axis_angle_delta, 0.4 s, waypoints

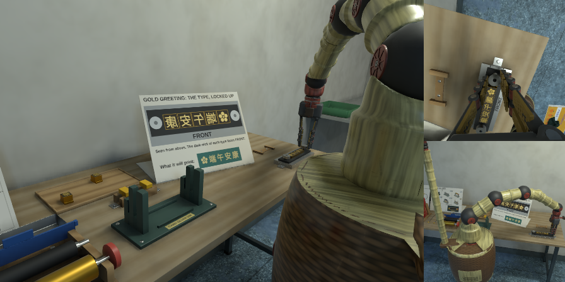R 295 -746 859, 1 0 -100, -100 -7 -1, 27. Base. Camera 95 528 1229, 44 -85 -30, -88 -48 6

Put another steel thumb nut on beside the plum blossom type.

position: 0.0 -0.1 0.0; rotation: 0.00 0.00 -1.00 40.5; gripper: 1.4
base: 0.0 0.0 0.0
